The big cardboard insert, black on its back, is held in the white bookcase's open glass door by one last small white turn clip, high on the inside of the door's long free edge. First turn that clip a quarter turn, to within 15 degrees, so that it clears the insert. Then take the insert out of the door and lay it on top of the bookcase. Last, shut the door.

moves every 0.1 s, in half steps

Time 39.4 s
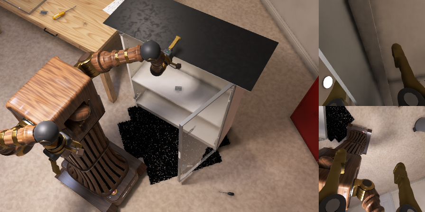C560 R402760351500600500445500417100e325725354 L506838550556500583500600500080e468766482

L452498414
L444498393e483492427
L443498376e478494420
L443500369500504500500e475496415
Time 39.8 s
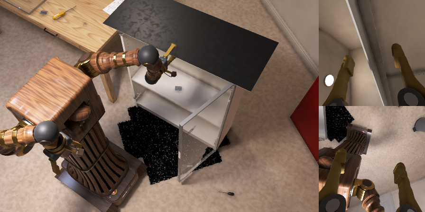C560 R402760351500600500445500417100e325725354 L499838535556500583500600500080e466764472

L451506364500510500500e474504411
L459512361502518499500e476514410
L471518357502526499500e473524406
L477522355502532499500
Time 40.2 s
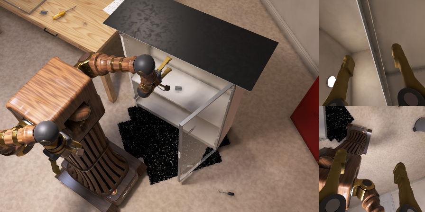C560 R402760351500600500445500417100e325725354 L493839513562500578500600500080e462765459

L482524352500536500500
L480526350500538500500
L482526349500540500500
L482526349500540500500
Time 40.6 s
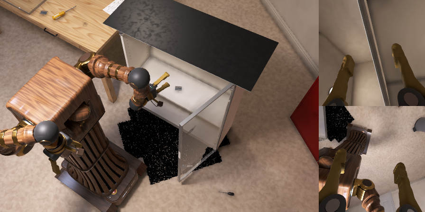C560 R402760351500600500445500417100e325725354 L491843489576499564500600500080e456769445

L482526349500540500500
L482524349500538500500
L480526350500538500500e456526441
L480526350500538500500e459526448
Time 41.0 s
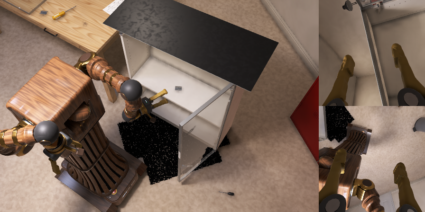C560 R402760351500600500445500417100e325725354 L488847465588499547500600501080e447772433

L482526352500540500500e480530468
L484524352500538500500e484530474
L492524356500534500500
L506526362500528500500e492534481
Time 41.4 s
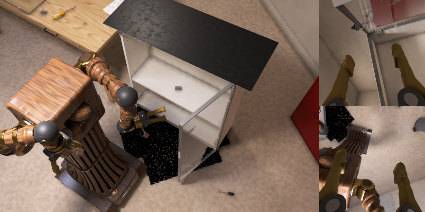C560 R402760351500600500445500417100e325725354 L486851442596500529500600501080e443776427

L528526373e508540494
L551528384497508500500e517546500
L569528396497498500500e516554499
L579528403498494501500e521564502
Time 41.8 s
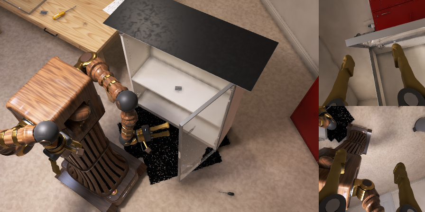C560 R402760351500600500445500417100e325725354 L493856422597499523501600500080e443781426

L582524418500494500500e530570511
L585520440500494500500e534570518
L586514479500496500500
L584508512
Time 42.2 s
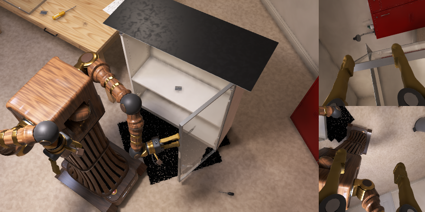C560 R402760351500600500445500417100e325725354 L504859411596499527501600500080e447789428

L582502540
L577500551
L555498544
L531498527
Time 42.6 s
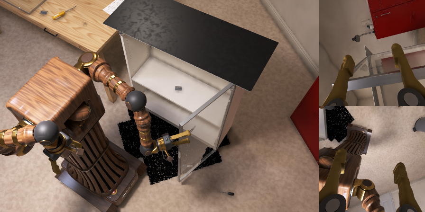C560 R402760351500600500445500417100e325725354 L517860416596499527501600500080e452790432

hold
hold
hold
hold
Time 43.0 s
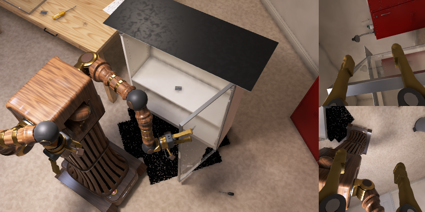C560 R402760351500600500445500417100e325725354 L520860418596499527501600500080e453790433

L483498521500498500500
L470498541500496500500
L458498561500494500500
L450498574500490500500
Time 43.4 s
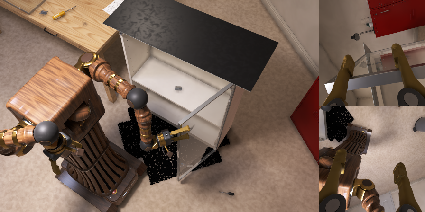C560 R402760351500600500445500417100e325725354 L516860422596500528500600500080e453788434

L442498587500486500500
L434498598500484500500
L431498607500480500500
L432498616500480500500e510504510
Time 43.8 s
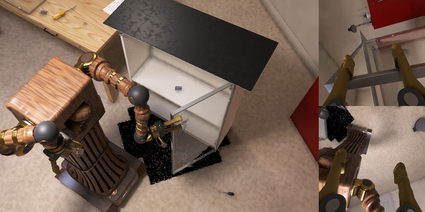C560 R402760351500600500445500417100e325725354 L506860438593500536500600500080e455786436

L437498622500478500500e503502505
L442498626499478498500e497504495
L449498629499478498500e499508498
L457498630500478497500e514510512
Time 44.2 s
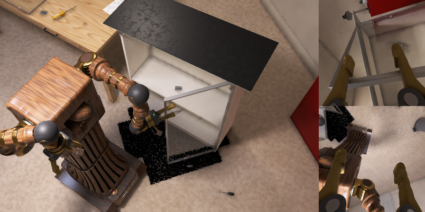C560 R402760351500600500445500417100e325725354 L497860458589500546500600500080e455784437

L465500632502478499500
L473500632500480500500
L479500627500480500500
L486498622500482500500
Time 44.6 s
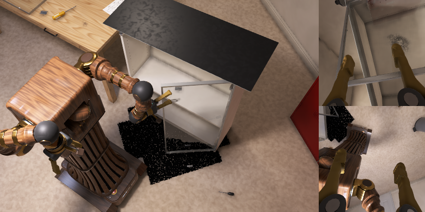C560 R402760351500600500445500417100e325725354 L494860478584500555500600500080e459786442

L492498618500482500500
L499500613500484500500
L504500607500486500500
L507500600500486500500
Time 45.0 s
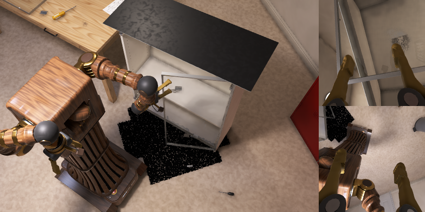C560 R402760351500600500445500417100e325725354 L494860493579499561501600500080e464787449

L509500594500488500500
L512498587500488500500
L513498581500488500500
L517498576500490500500
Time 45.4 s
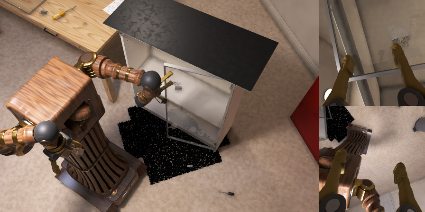C560 R402760351500600500445500417100e325725354 L496860508575499567500600500080e468788457

L518498571500490500500e515498538
L519498565500492500500e514496537
L518498561500492500500e511498534
L519500558500492500500e510502532
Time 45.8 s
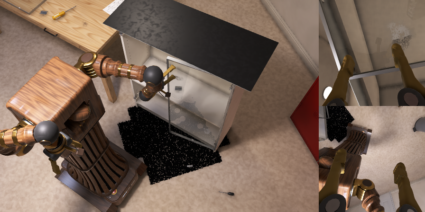C560 R402760351500600500445500417100e325725354 L500860519571499570500600500080e470788463

L517500552500492500500
L516500547
L514498541500494500500
L514498537
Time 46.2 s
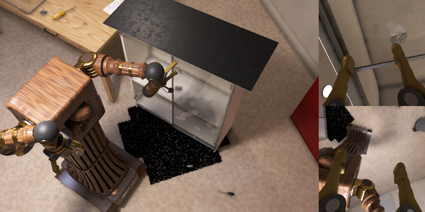C560 R402760351500600500445500417100e325725354 L502860525569499572500600501080e472788468

L513498532500496500500
L512498528500496500500
L511498526
L509498523
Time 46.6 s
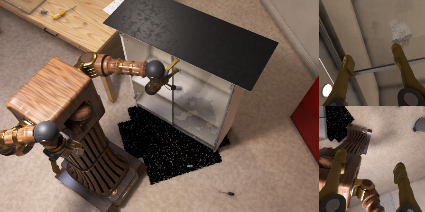C560 R402760351500600500445500417100e325725354 L505860530567499574500600501080e472788471

L505498518500498500500
hold
hold
hold
L483498483
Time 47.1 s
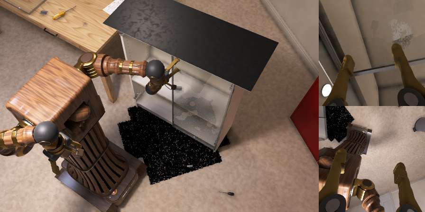C560 R402760351500600500445500417100e325725354 L505860530567500574500600500080e472787471

L465500454
L448500422
L439498406
L437498403
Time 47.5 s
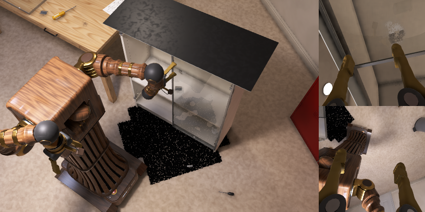C560 R402760351500600500445500417100e325725354 L499860521567500574500600500080e471787465

L440500410
L454500434e485502457
L471498462
hold
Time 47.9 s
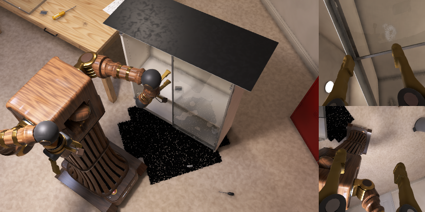C560 R402760351500600500445500417100e325725354 L492860509567500574500600500080e468787458

hold
hold
hold
hold
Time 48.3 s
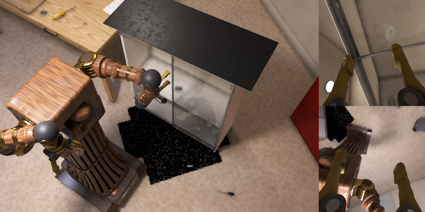C560 R402760351500600500445500417100e325725354 L491860508567500574500600501080e468787458

hold
hold
hold
hold
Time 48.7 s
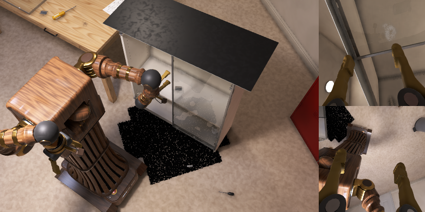C560 R402760351500600500445500417100e325725354 L492860508567500574500600501080e468787458

hold
hold
hold
hold
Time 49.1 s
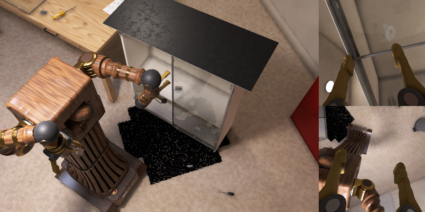C560 R402760351500600500445500417100e325725354 L492860508567500574500600501080e468787458

done
